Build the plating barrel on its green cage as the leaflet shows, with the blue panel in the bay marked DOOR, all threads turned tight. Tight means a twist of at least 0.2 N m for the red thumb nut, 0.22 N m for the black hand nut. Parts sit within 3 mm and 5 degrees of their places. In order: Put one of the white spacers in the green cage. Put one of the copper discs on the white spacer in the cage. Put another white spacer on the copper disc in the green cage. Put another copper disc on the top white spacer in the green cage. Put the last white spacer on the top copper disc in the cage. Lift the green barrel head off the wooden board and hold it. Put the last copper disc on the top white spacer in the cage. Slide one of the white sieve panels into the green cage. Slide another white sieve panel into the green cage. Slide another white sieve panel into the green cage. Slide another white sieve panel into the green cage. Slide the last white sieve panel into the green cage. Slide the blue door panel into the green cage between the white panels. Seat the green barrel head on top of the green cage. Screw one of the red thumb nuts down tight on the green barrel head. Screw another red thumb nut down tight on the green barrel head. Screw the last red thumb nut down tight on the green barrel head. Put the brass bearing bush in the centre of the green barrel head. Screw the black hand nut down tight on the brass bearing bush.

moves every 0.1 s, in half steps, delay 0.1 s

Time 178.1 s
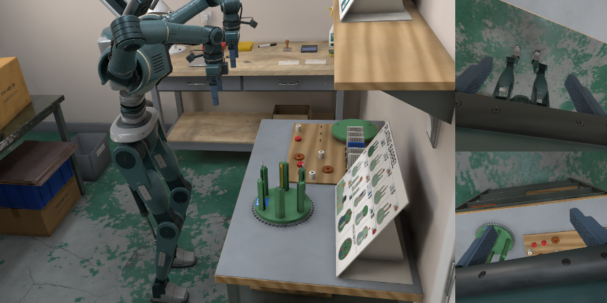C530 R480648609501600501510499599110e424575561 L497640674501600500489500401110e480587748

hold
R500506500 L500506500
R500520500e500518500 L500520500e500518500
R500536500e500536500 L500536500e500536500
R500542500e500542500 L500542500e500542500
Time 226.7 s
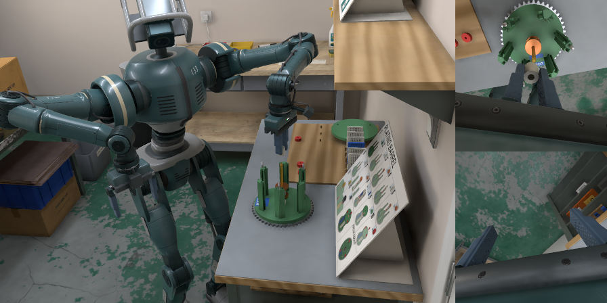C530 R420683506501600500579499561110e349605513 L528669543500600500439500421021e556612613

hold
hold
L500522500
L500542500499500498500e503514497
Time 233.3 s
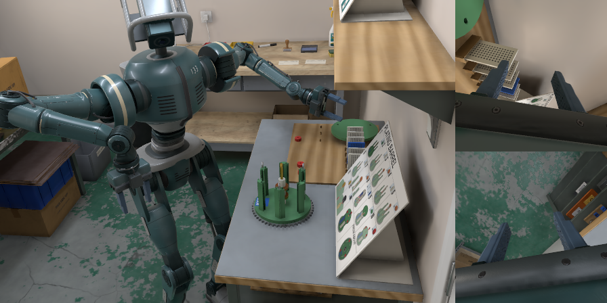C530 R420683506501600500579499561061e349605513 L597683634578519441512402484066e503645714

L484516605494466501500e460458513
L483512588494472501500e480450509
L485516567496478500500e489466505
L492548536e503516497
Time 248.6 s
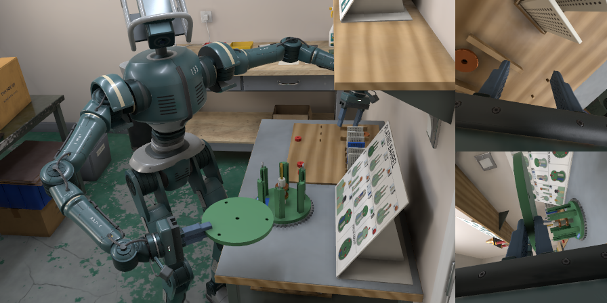C530 R475676467593501537499600500012e374651498 L608704640479597489406476474062e554634677

L581516542513508470500
L570514536511506476500e511498480
Re501494497 L549510523507506482500e508498483
hold
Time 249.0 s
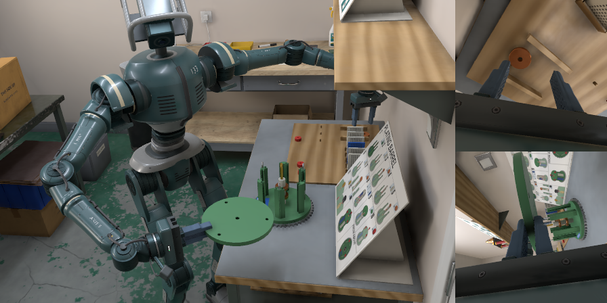C530 R475676467593501537499600500012e374651498 L622707648496600498403496477062e556635673

L503502501501500497500
L500500500
hold
L500512500
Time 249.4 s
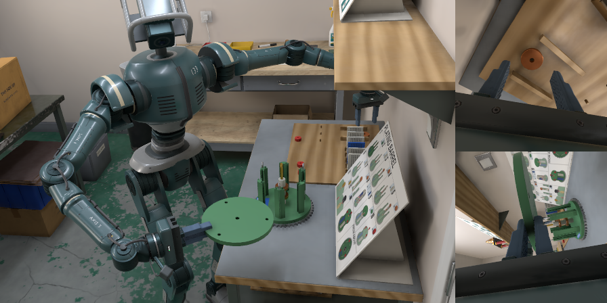C530 R475676467593501537499600500012e374650497 L625707649500600499402500479062e556635673

L498532501
L496544502
L498544501
L500540500
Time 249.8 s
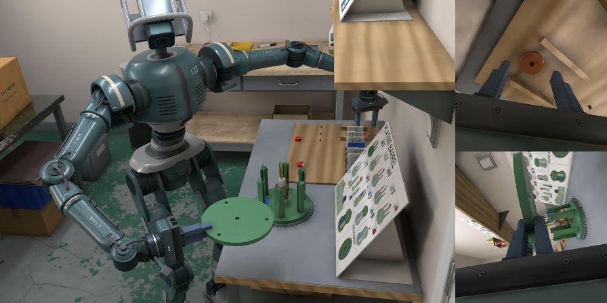C530 R475676467593501537499600500012e374650497 L625713649500600499402500478062e556637672

L500536500
L498526501
hold
hold
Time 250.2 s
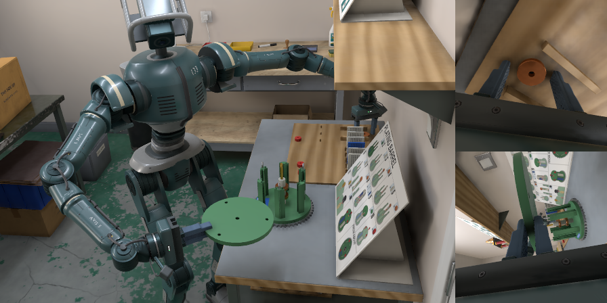C530 R475676467593501537499600500012e374650497 L625721649500600499402500478062e557639669

hold
L500500500500500500460
L500500500500500500460
L500500500500500500460
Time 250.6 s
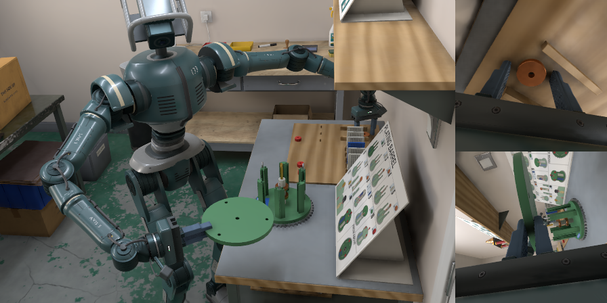C530 R475676467593501537499600500012e374650497 L625721649500600499402500478055e557639669

L500500500500500500460
L500500500500500500460
L500500500500500500490
L500500500500500500490
L500500500500500500490
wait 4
L491472495
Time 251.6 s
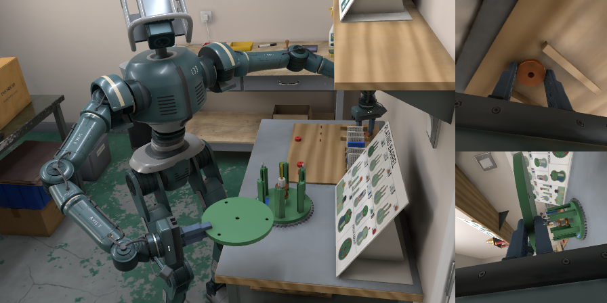C530 R475676467593501537499600500012e374650497 L625721649500600499402500478041e557639669

L480446489500502500500
L462448482500512500500
L444464470500522500500
L428472459500528500500
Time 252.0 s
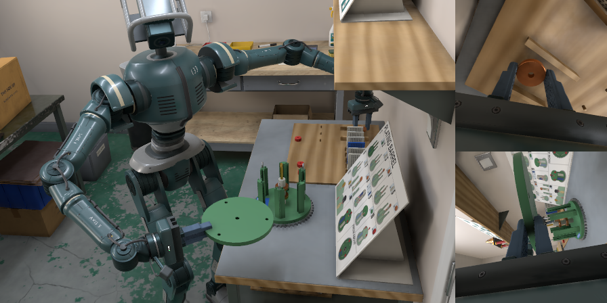C530 R475675467593501537499600500012e374650497 L619712646501600500401501485041e554635676

L417472453500528500500
L410472452499528503500
L410472452499530503500
L411474449501530502500
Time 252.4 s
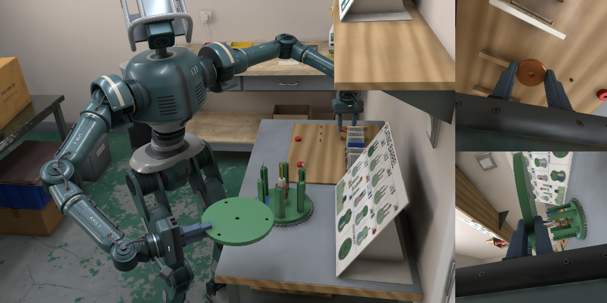C530 R475676467593501537499600500012e374650497 L600706635501600500400501506041e548632686

L411474449501530502500
L411474449499530503500
L412474451498528501500
L410474452500528500500
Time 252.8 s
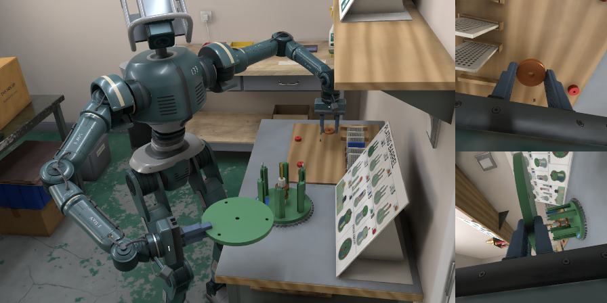C530 R475676467593501537499600500012e374650497 L581700624501600500404501529041e546630689

L411472449501530502500
L413472444499532503500
L418472439499532503500
L426470434501530502500
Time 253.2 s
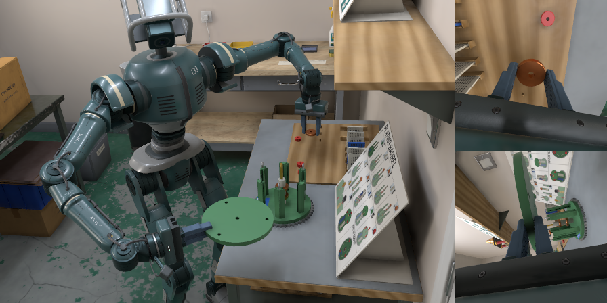C530 R475676467593501537499600500012e374650497 L561694612501600499414501550041e547631687

L434470426501530502500e545510431
Re502500499 L442468416500530500500e546504415
L453468411500530500500
L461468408500530500500
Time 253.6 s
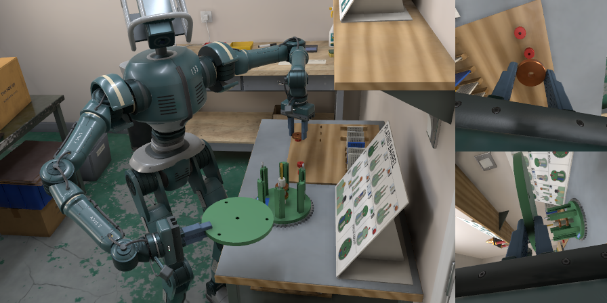C530 R475676467593501537499600500012e375650497 L548687595501600500427501569041e556632673

L464468406498528501500
L464466406498528501500
L465468408500528500500
L466470406500528500500e505486394
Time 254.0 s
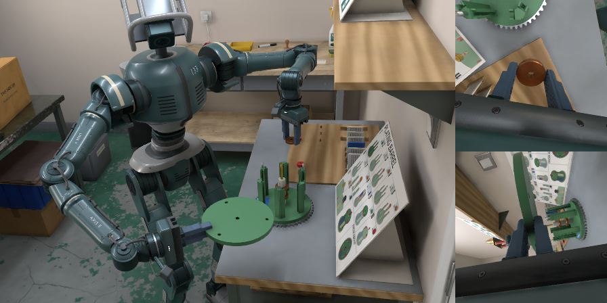C530 R475675467593501537499600500012e374650497 L540680574500600500444500583041e563632649

Re502500499 L466468406498528501500e495480396
L466466406498530501500
L467468407500530500500
L470472419499524498500
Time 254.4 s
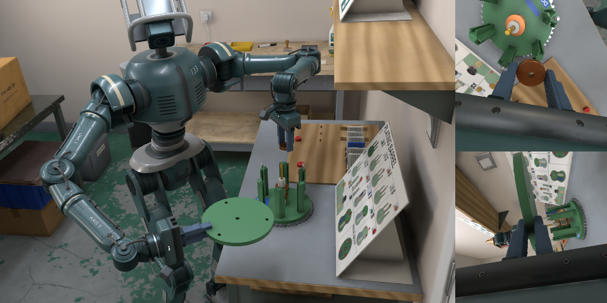C530 R475676467593501537499600500012e375650497 L532673554500600500464500593041e562629625

L475478437497518499500
L488486466498510501500
L496494491498504501500
hold
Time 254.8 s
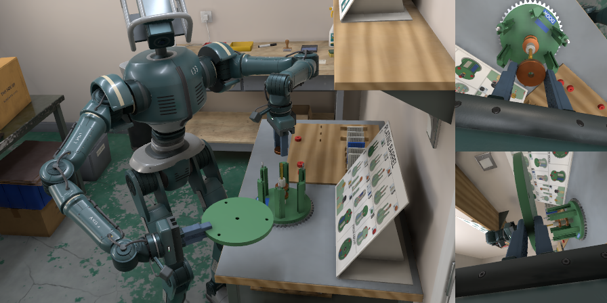C530 R475676467593501537499600500012e375650497 L528669542500600500475500597041e557627610

hold
L502526499
L502552499
L500552500
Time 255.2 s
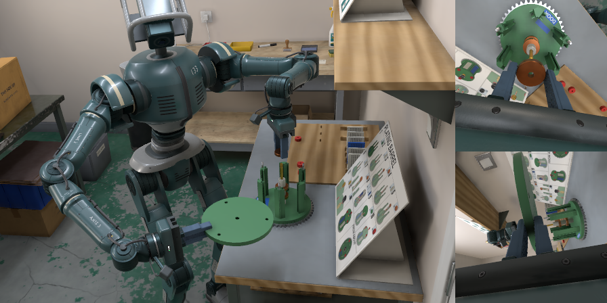C530 R475676467593501537499600500012e375650497 L528673542500600499476501597041e558628611

L500536500
R498498501 L498526501
L499518503
L501510502
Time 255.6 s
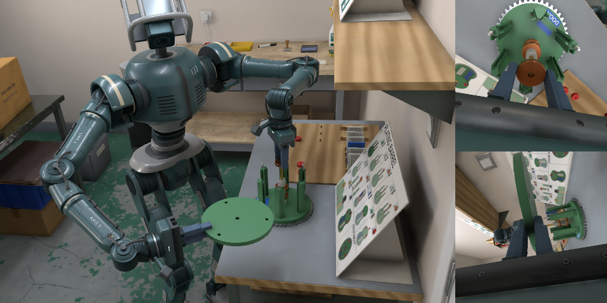C530 R475676467593501537499600500012e375650497 L528680542500600499475501597041e558632611

L500504500
L500500500
hold
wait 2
L500522500
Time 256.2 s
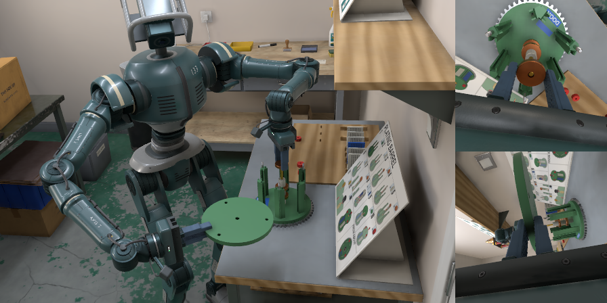C530 R475676467593501537499600500012e375650497 L528681542500600499475501597041e558633611

L500548500
L501556502
L500550500
L500530500
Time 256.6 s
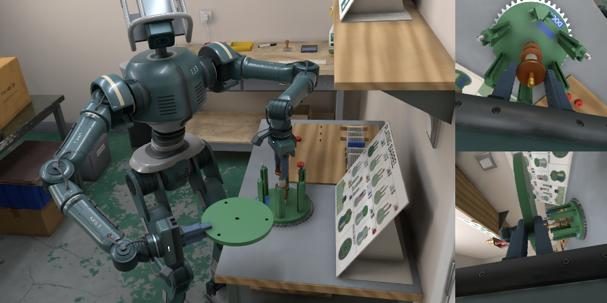C530 R475676467593501537499600500012e375650497 L528691542500600499476501597041e558638611

hold
hold
L501500502500500500510
hold
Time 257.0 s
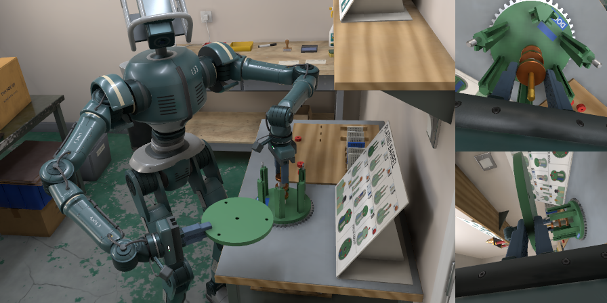C530 R475676467593501537499600500012e375650497 L528694542500600499475501597041e558638611

hold
hold
L500494500
L500466500
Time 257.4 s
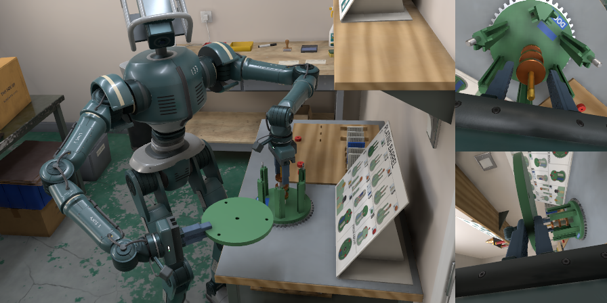C530 R475676467593501537499600500012e375650497 L528694542500600499475501597051e558638612

L503436501500502500471
L524426511500506500500
L549434523502510499500
L572456532500514500500
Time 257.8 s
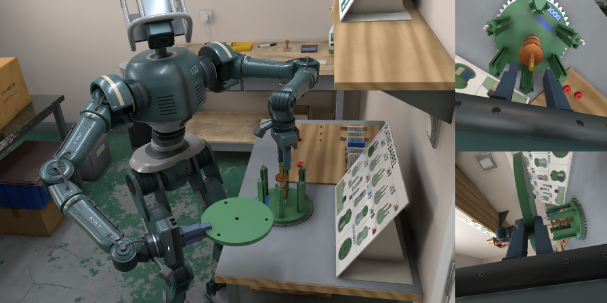C530 R475676467593501537499600500012e375650497 L532681544500600499479501598034e558633613

L591474540500518500500
L596494542500518500500
L599504543500518500500e514498557
L596514542500520500500e509500553
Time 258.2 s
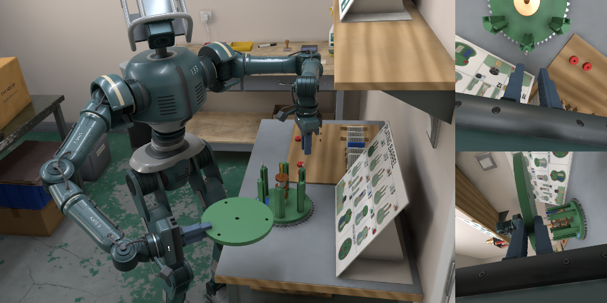C530 R475676467593501537499600500012e375650497 L551676552500600499492501600022e562631625

L594522542500522500500e505506548
L592528541499520498500e504508540
L592530541499520498500
L593532541500520500500
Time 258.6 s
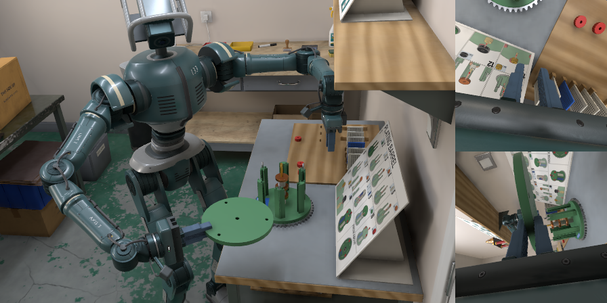C530 R475676467593501537499600500012e375650497 L572681561500600499507501600022e563632636

L591532540502518499500
L580528535499516498500
L562522528499514498500
L535510516
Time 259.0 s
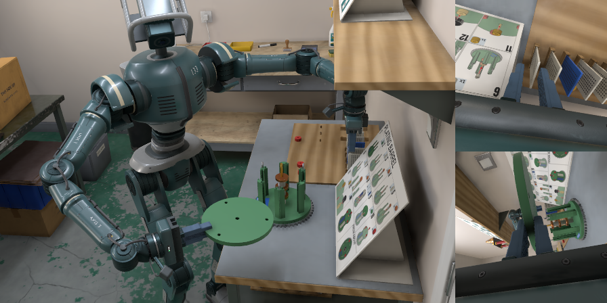C530 R475676467593501537499600500012e374650497 L591688570500600499520501598022e563634640

hold
hold
hold
L498526501
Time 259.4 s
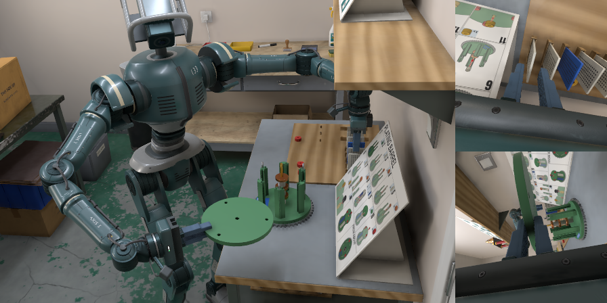C530 R475676467593501537499600500012e374650497 L594688571500600499522501598022e563634640

L496550502
L496558502
L498552501
L500530500
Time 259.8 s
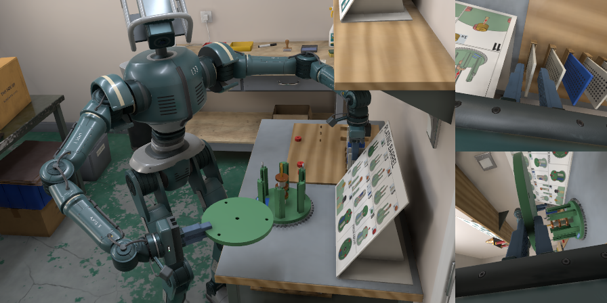C530 R475676467593501537499600500012e374650497 L593699571500600499522501598022e563638640

hold
hold
L500498500500500500478
hold
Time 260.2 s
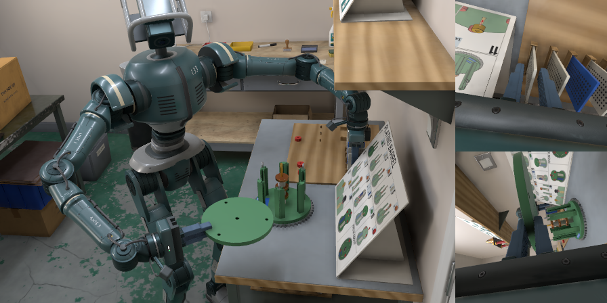C530 R475676467593501537499600500012e374650497 L593701571501600499522501598017e563639640

hold
hold
hold
hold
L500474500
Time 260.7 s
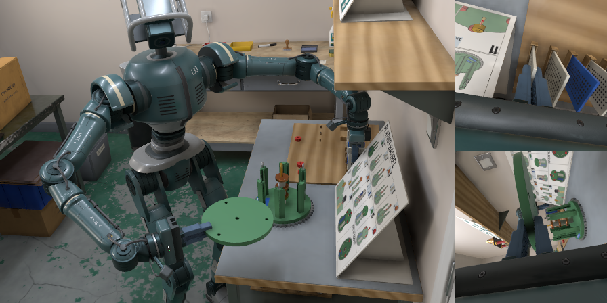C530 R475676467593501537499600500012e374650497 L593701571500600499522501598003e563639640

L498448501
L492434501
L478436500500502500500
L451446501500512500500
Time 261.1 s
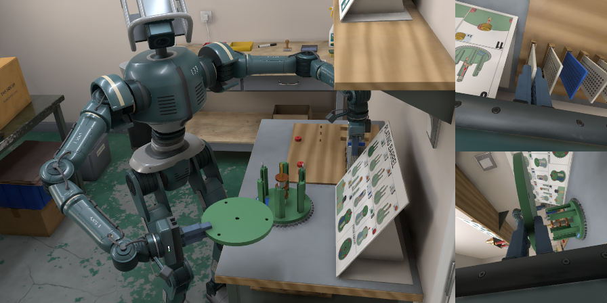C530 R475676467593501537499600500012e374650497 L592692571501600499522501598003e563636641

L423456502500520500500
L408466504501524502500e500482522
L407468501501524502500
L404468495501526502500
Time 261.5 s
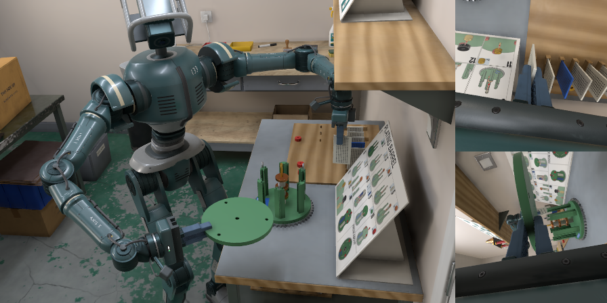C530 R475676467593501537499600500012e374650497 L577681572501600499535501594003e563632646

L406466488501526502500
L410464478501524502500
L412462466500522500500
L418460455500522500500
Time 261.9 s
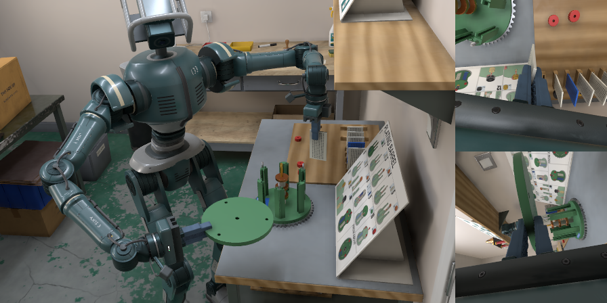C530 R475676467593501537499600500012e374650497 L557674569501600499552501586003e563630643

L426458449501522502500
L439464454501518502500
L453472461500514500500
L475484478498508501500
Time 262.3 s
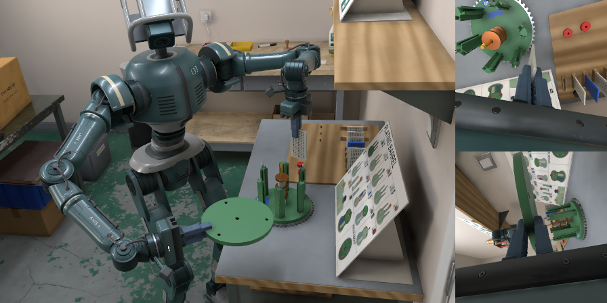C530 R475676467593501537499600500012e374650497 L541665559501600500565500576003e562626629

L492494492
L500500500
hold
L500504500
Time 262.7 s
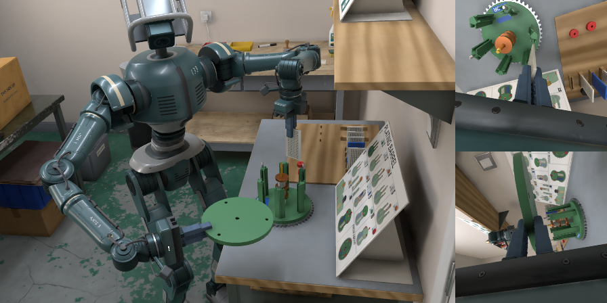C530 R475676467593501537499600500012e374650497 L537663556500600499567501574003e562625625

L500522500
L500538500
L498536501
L498526501
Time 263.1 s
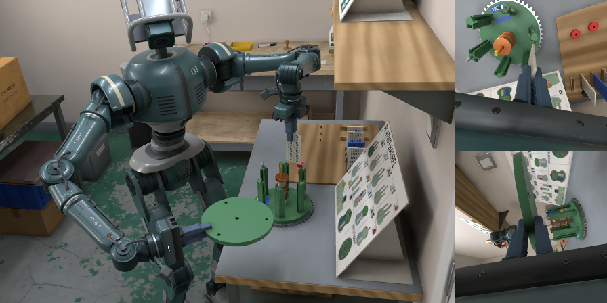C530 R475676467593501537499600500012e374650497 L537668556500600499567501574003e562627626

L501520502
L501518502501500502500
L500512500
hold
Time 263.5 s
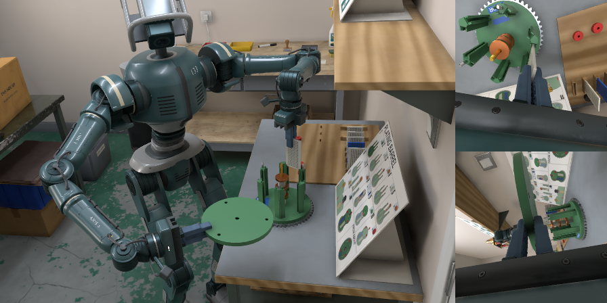C530 R475676467593501537499600500012e374650497 L537673556500600499567501574003e562630626

hold
hold
L500528500e501506502
L500558500e502514504
L500576500e501528506
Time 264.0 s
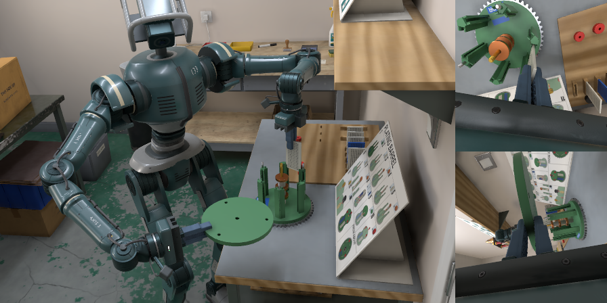C530 R475676467593501537499600500012e374650497 L537676556500600499567501574003e562630626

L500576500
L500570500
L500560500
L500540500
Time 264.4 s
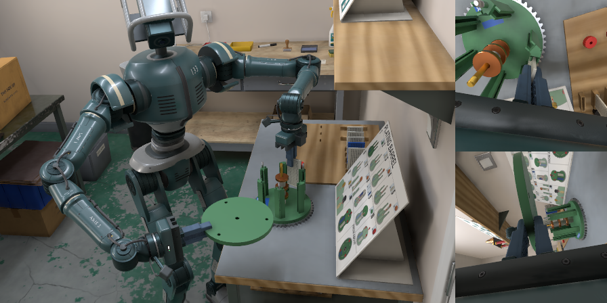C530 R475676467593501537499600500012e375650497 L537692555499600499567501574003e562637627

L500524500
L500512500
hold
hold
